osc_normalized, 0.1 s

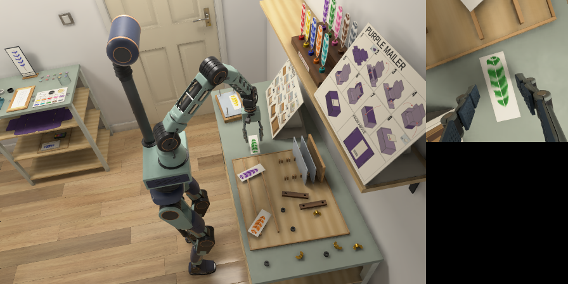R 452 164 65, 2 -20 -98, -99 11 -4, 65. Base. Camera 222 -1045 1399, 0 68 -73, 98 -14 -12

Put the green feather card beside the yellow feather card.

[0.004, 0.001, -0.037, -0.009, 0.013, 0.001, 0.06, 0.000, 0.000, 0.000]
